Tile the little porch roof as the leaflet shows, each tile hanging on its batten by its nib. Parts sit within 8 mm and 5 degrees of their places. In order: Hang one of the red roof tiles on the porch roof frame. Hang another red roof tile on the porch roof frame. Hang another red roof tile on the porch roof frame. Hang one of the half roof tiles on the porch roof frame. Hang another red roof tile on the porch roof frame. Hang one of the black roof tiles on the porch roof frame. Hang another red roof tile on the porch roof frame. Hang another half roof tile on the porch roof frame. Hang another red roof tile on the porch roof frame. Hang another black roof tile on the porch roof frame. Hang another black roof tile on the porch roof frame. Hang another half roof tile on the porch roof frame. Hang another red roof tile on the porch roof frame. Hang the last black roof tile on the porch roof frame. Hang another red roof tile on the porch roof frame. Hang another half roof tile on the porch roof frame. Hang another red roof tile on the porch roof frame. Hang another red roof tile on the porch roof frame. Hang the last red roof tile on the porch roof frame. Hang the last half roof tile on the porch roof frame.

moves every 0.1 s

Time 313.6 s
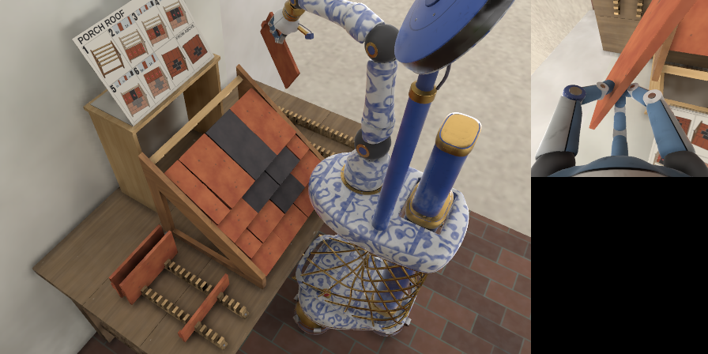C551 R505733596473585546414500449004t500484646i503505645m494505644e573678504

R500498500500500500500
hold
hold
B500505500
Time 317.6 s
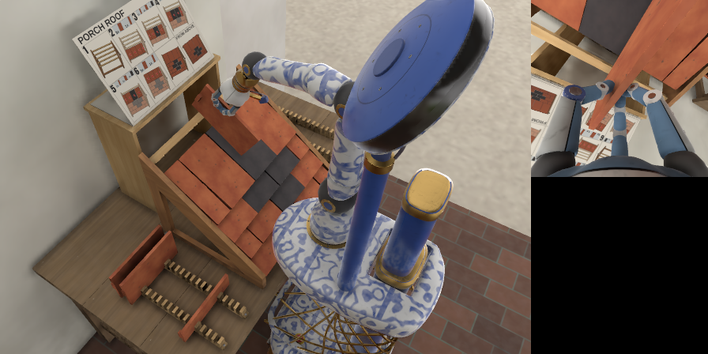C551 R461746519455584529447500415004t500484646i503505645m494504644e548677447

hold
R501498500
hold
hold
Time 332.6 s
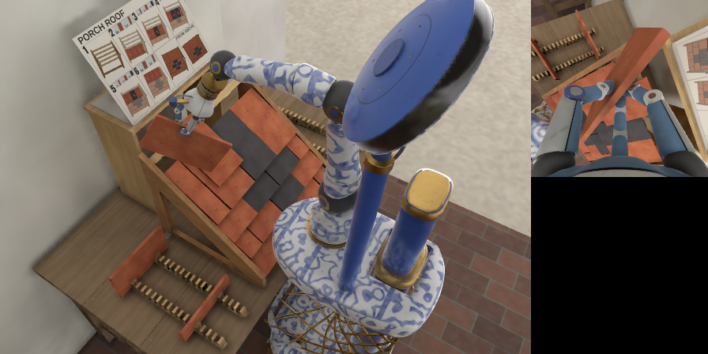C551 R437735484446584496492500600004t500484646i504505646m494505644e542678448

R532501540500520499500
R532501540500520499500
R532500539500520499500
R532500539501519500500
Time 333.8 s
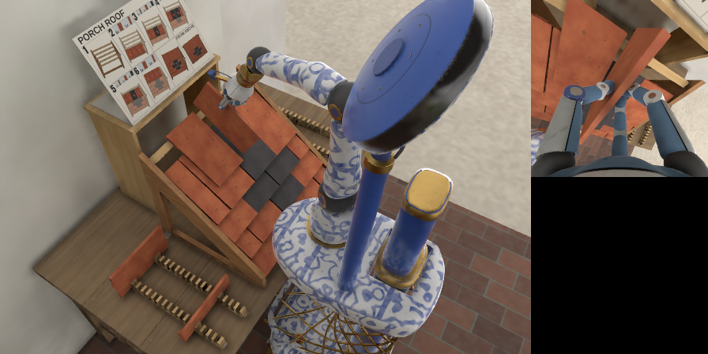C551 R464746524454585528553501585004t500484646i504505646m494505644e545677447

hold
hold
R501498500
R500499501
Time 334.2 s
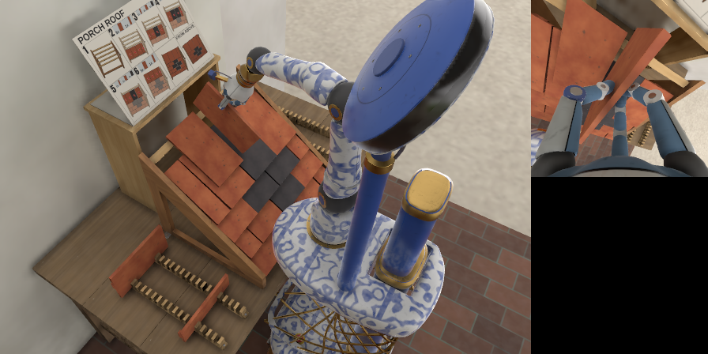C551 R464746524454585528553500585004t500484646i504505646m494505644e545677447

R496507503501499499500
R491514505502498499500
R491515505
R495510504500498501500
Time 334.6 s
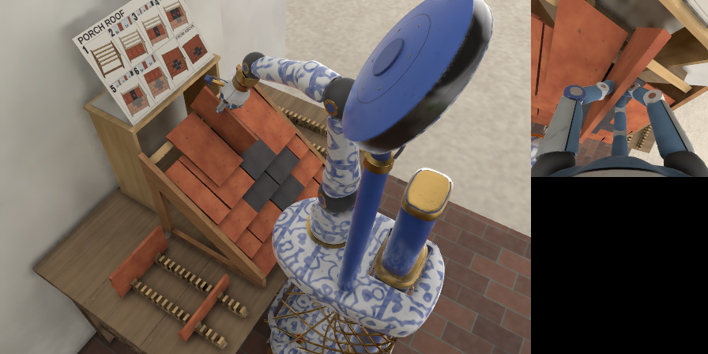C551 R461752526455585528551499586004t500484646i504505645m494505644e543678451

R503504508495495504500
R508501515489492507500
R511500520487491509500
R510501520486490509500
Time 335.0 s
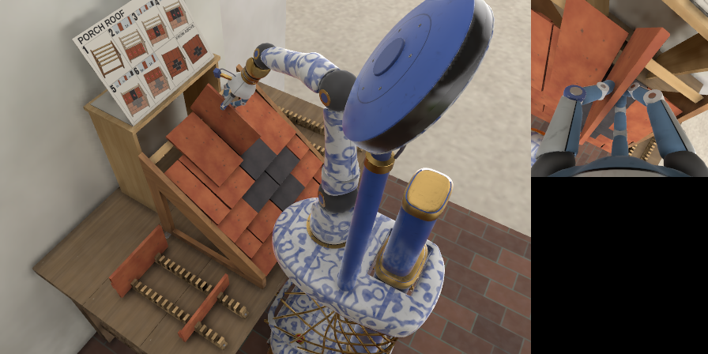C551 R463753532445583510540516590004t500484646i504505646m494505644e541679459

R509503519487490509500e498509540
R508505521487490509500e499512545
R509507523486490509500
R507509524486490509500
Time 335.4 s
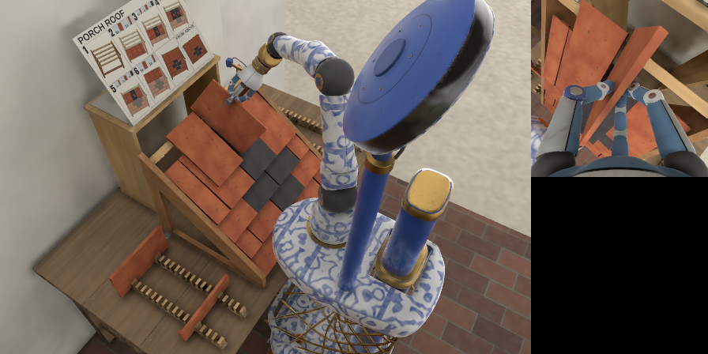C551 R466756540436575485523538590004t500484646i504505646m495505644e540683477

R506513525487490509500
R504516525487491509500
R501520524486491509500
R498522524486491509500
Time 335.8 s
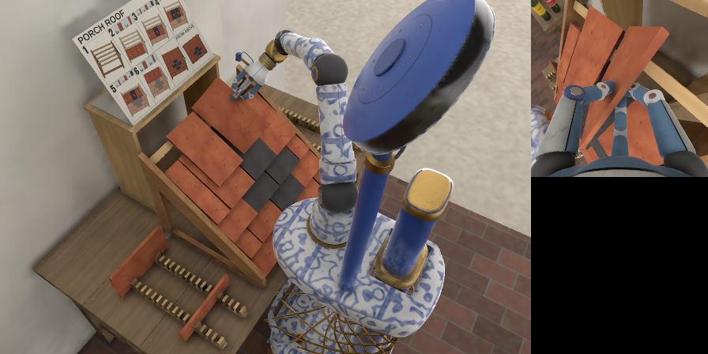C551 R468762550431561462505557582004t500485645i504506646m495506644e540697500

R495524522487490509500
R493525520487490509500
R492527517487491508500
R492528513488492507500
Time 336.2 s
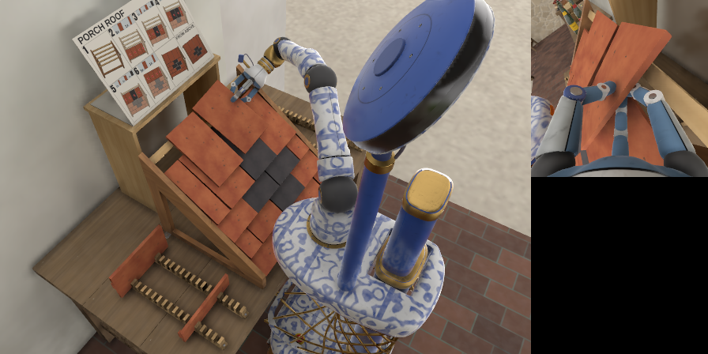C551 R466771557431545443487569571004t500486644i504507646m495507645e537721520

R497521504492495505500t500527483i468477466
R503511497
R505504495
R503503497
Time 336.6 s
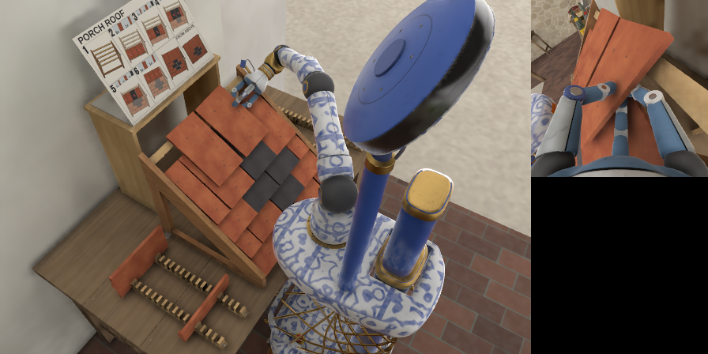C551 R466777557432538437481574565005t500487644i504507646m494507645e536731524

Rm531478469
hold
hold
R500501500500501498500t500523486i472479470m527480473
R501500501499501497500t500508495i489490487m510490489
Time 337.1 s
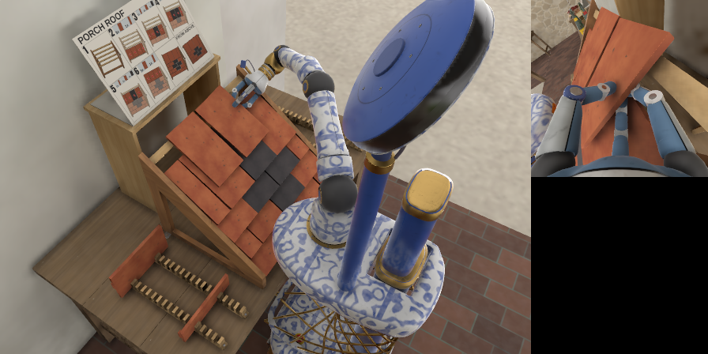C551 R467777557432538437481574564005t500487644i504507646m495507645e536730524

R501500501499501498500t500490501i513503498m488503499
Rt500483503i521508501m480508502
Rt500482504i523509502m477509503
R501500500t500490502i516507502m478510503
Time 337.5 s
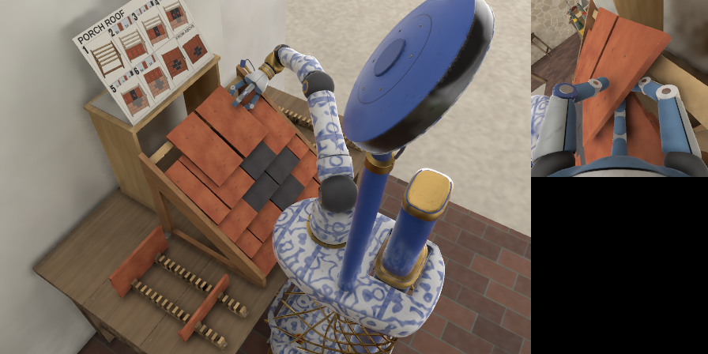C551 R467777558433538437484575564027t500474646i518512646m486509644e536730524

R505501502t500498500i506502500m482509501
R510502504m484509502
R518506504
R523509504i499500500m491507501
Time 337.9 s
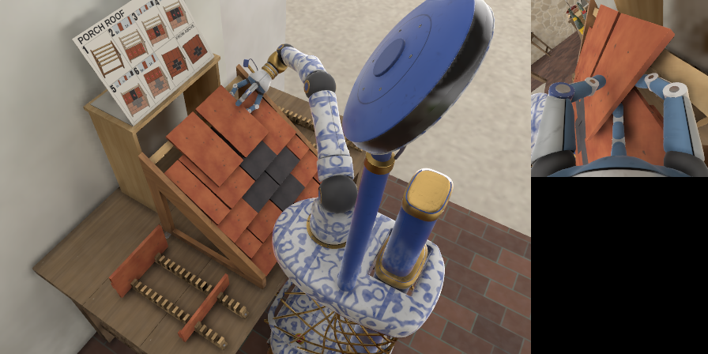C551 R469777558432539437484575564048t500469647i528516646m470514646e538730524

R525510504m494507501
R521507504m496506501
R504498507i499499500m499505501
R486489509m502503501
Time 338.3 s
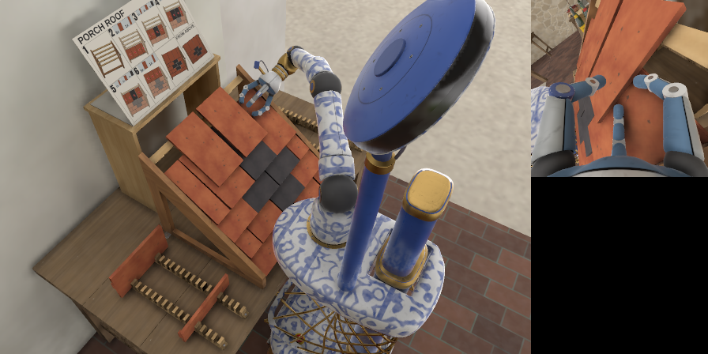C551 R479780560432539437484575564051t500469646i527516646m465518647e542732525

R480490504m504502501
R483495496m505501500
R484498485m506502500
R482499477m506501500
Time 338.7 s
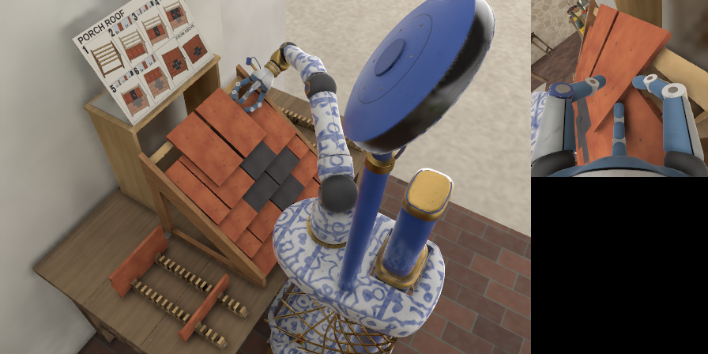C551 R472777561433539437484575564048t500469646i525516646m468517647e538731525

R481499472m505501500
R480500471i502499501m504501500
R480500470
R480500470m502500500
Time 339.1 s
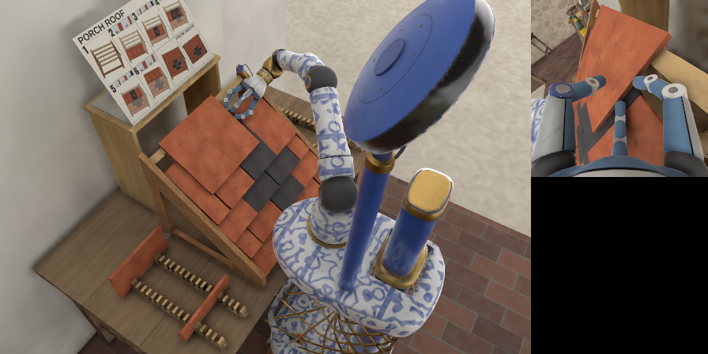C551 R464777549432539438484575564045t500469646i525516646m474517646e537721520

R479499469
R480499470i503497501
R485500478m500499501
R492500488m499499501
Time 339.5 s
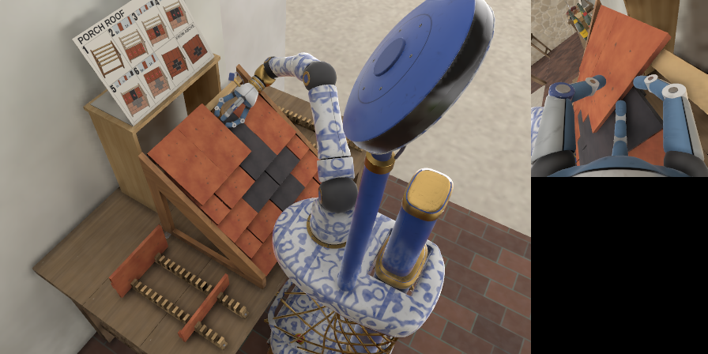C551 R458777539432539438484575564045t500469646i526517647m475517646e535714515

hold
R497499496i503497500
Ri503497500m498499500
hold
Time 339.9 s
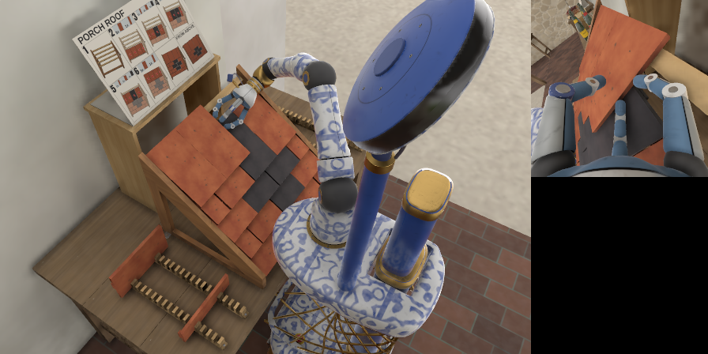C551 R457777538432539438484575564045t500469646i527516647m475516647e535714515

Ri502497500m498498500
R503495499t500501500i499499500m501498500
R510485499t500508498i490494497m510493496
R513472497t500517493i477488490m523487489
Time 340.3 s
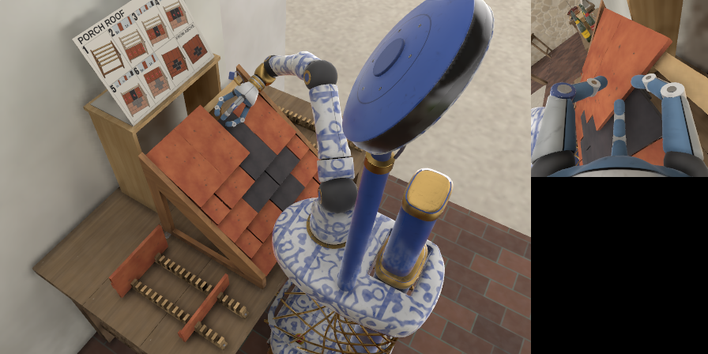C551 R459773537432539437484575564033t500474645i522512645m480511645e536712514

R511460491t500525488i469483481m531483481
R499461479502498500500t500494503i507505503m492505504
R483471468503497499500
R472482462504496499500
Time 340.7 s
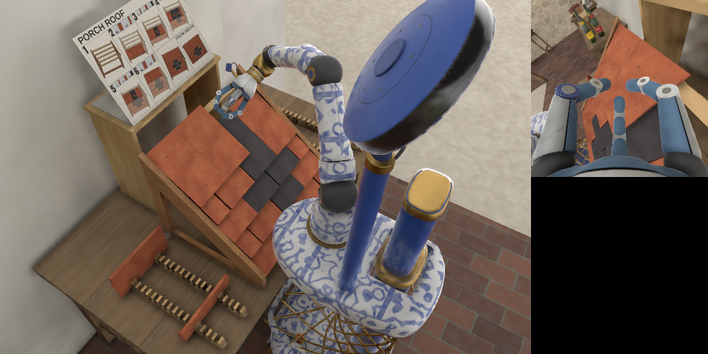C551 R457759527434541437483573566031t500475646i520511645m481511645e537701505

R469488462505495499500
R473492467506494499500t500500499
R479494474505495499500
R487496484503497499500t500499500
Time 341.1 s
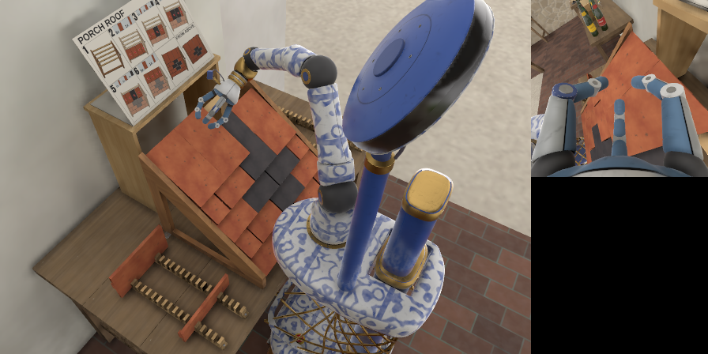C551 R447756514440547436479568570039t500473646i524514646m476514647e532696497

R495498493
hold
hold
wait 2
R500501500
